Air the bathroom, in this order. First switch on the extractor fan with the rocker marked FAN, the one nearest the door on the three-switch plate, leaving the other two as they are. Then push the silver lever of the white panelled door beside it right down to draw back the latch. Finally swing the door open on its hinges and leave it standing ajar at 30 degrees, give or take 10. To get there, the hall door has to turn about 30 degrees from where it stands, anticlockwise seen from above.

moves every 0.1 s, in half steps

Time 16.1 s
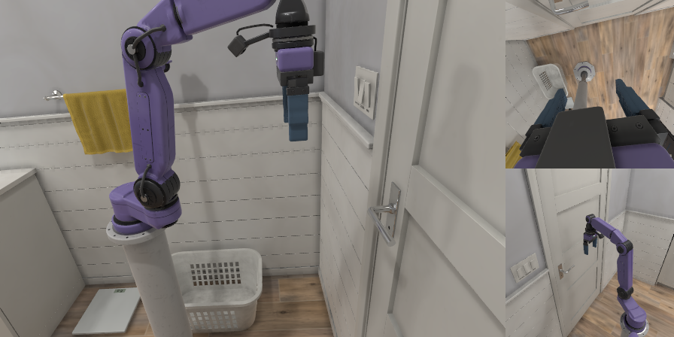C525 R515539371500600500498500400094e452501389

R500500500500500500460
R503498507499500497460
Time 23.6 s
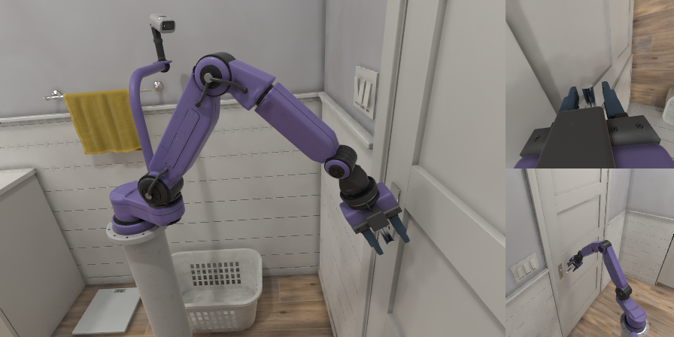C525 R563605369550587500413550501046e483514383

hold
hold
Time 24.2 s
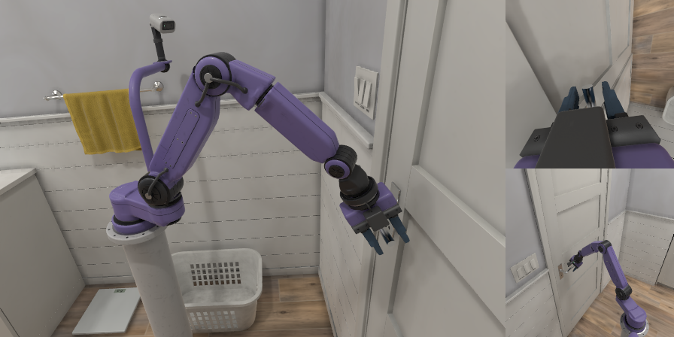C525 R563605369550587500413550501046e483514383

R497500501500500500460
R497500501500502500460
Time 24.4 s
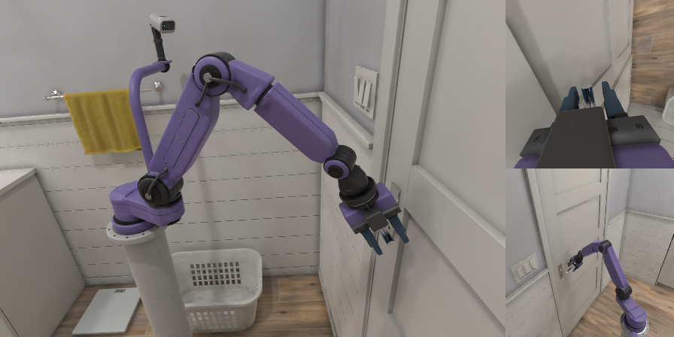C525 R563605369550587500413550501046e483514383

R499500502500500500460
R500500500
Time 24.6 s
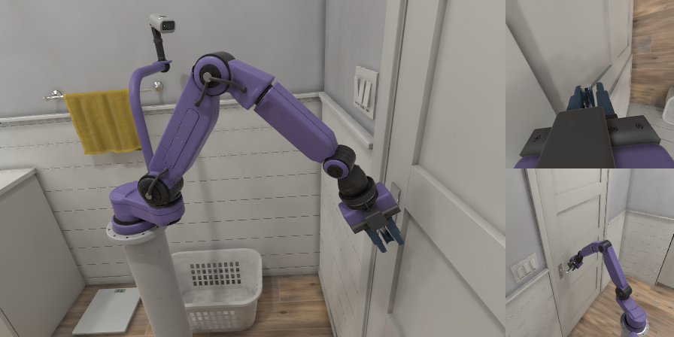C525 R563604369550586499414550501020e483514383

R500500500500500500474
R498502499
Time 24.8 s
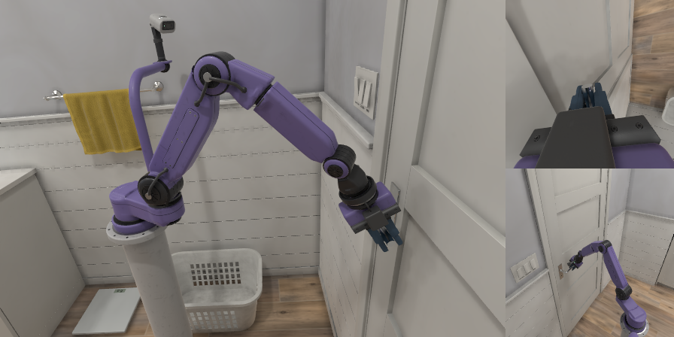C525 R563605369550586499414550501020e482514383

hold
R500506500506502502500
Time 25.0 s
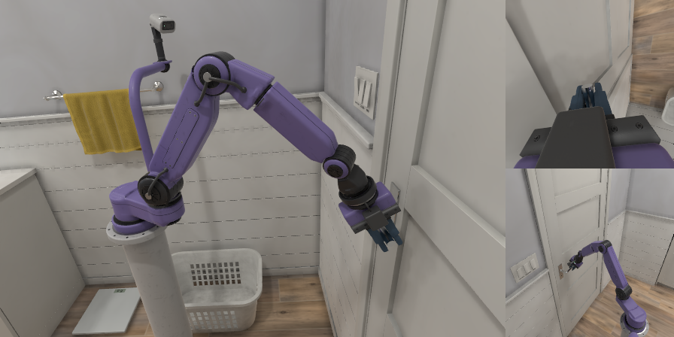C525 R563605369550586500414550500020e482514383

R499512502513502501500
R498522506525502502500
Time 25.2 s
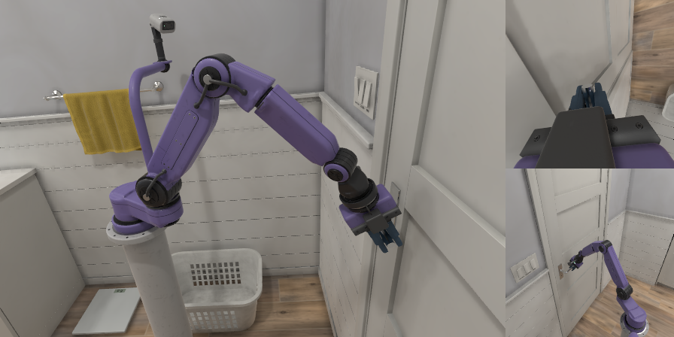C525 R563606370550586505414550503020e483515382

R498530511535502501500
R499532513539502501500
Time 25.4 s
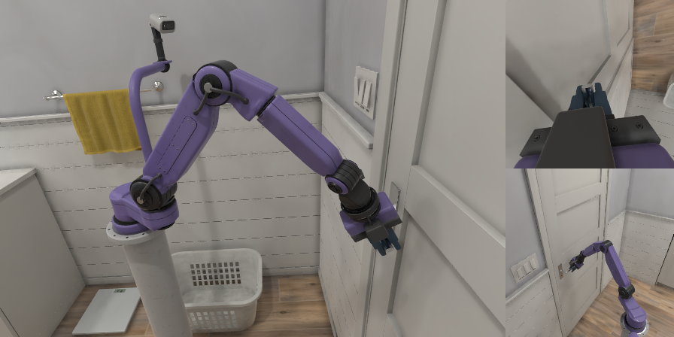C525 R563609371551585517414550510020e483517377

R499532516539504501500
R500530519539504501500
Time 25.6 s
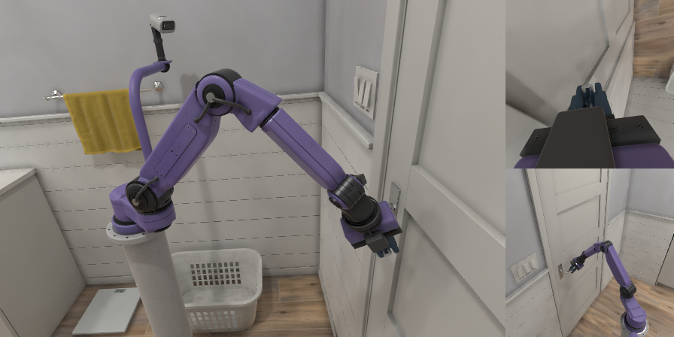C525 R563611372551582526414548515020e485521373

R498530522541502502500
R498530525541502502500e515542465
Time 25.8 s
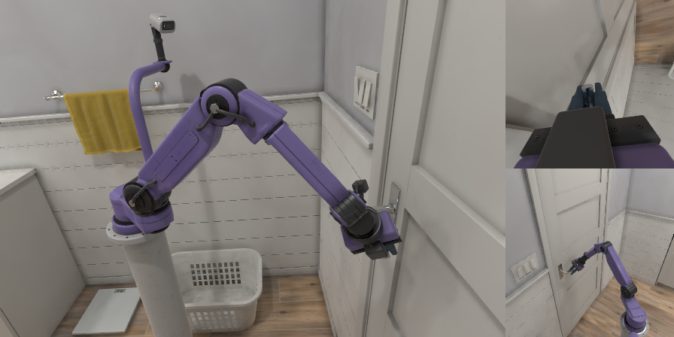C525 R563614375551576540414545524020e487524370

R499528528541502502500
R498526529540502504500
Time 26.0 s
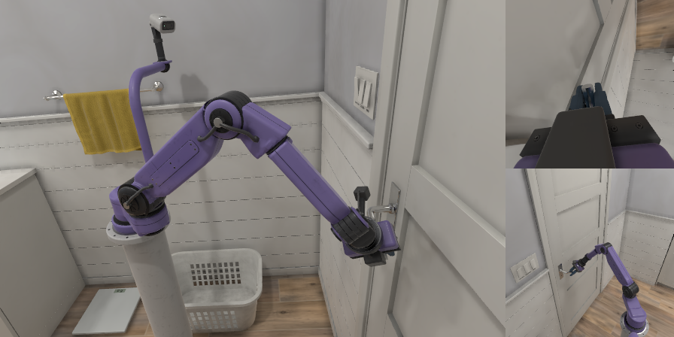C525 R563616377552569550414542530020e488529366

R498524529537502505500
R498520525530502505500
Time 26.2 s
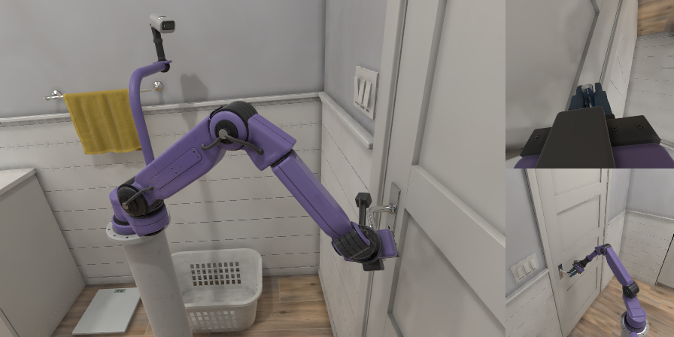C525 R563617379552563558415538535021e490533364

R497516519521500504500
R488518519
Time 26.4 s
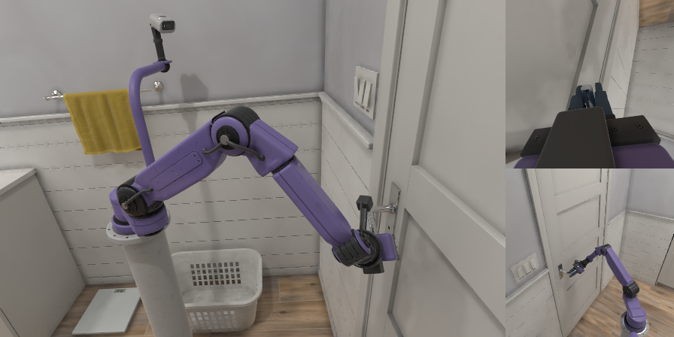C525 R563617379553559561415537537022e490534362

R475518517506496506500
R455518514505492508500
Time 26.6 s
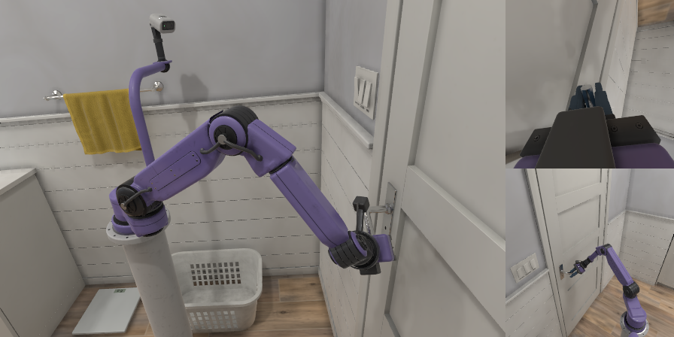C525 R560617379552559562414537536021e490534362

R438518513503490507500
R418514502494486506500
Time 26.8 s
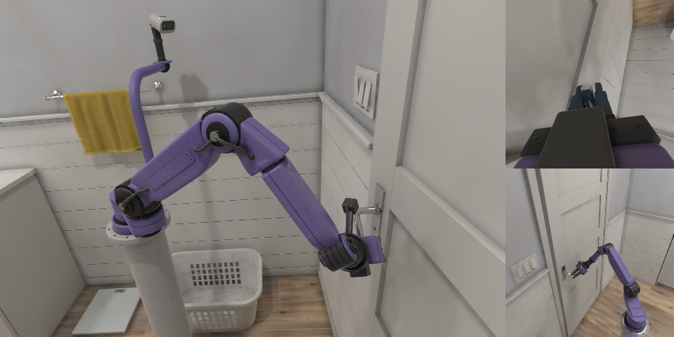C525 R553617379549560564413537532021e487532360

R405510492485484505500e469460497
R403504481477484502500e462450500
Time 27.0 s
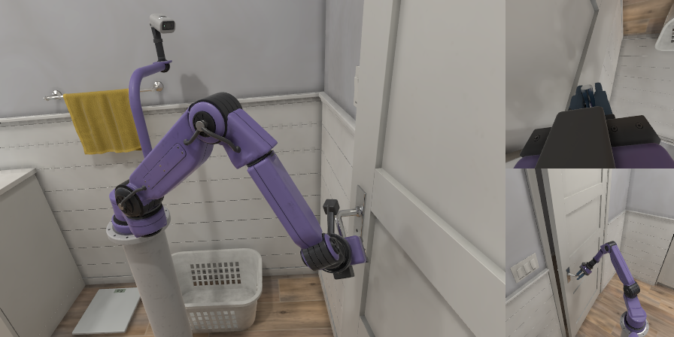C525 R543617377544564563411539523021e483528359

R408496473472486499500
R414492467471486498500
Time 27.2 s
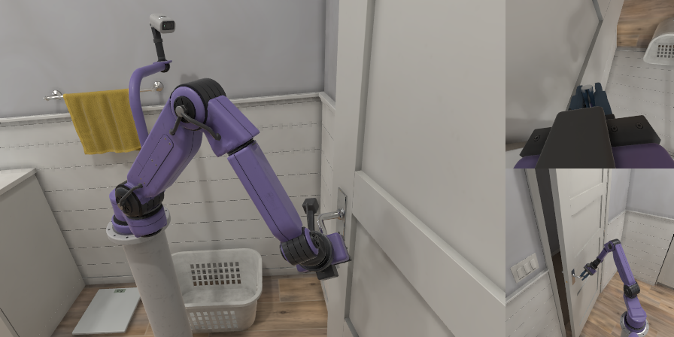C525 R536616374542569559410542515021e477522359

R418490465471488498500
R424488464471488498500e446454513
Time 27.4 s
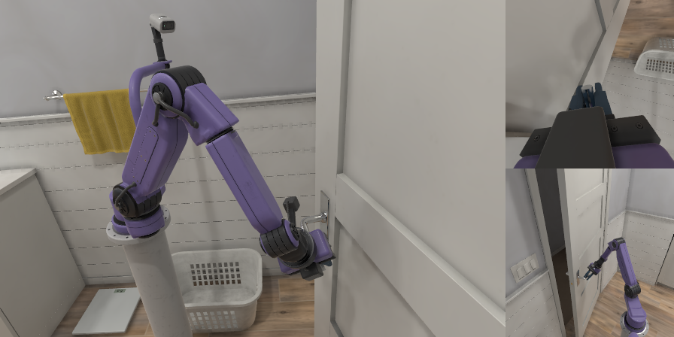C525 R525614369540576551411545503021e471517360

R426488463470490495500e449458517
R428484461471490493500
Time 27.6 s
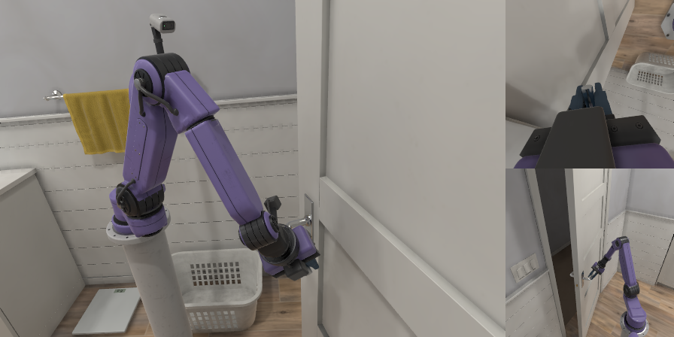C525 R517612364540580544413548493021e465512362

R427484458471490493500
R425482457471488493500e438468523
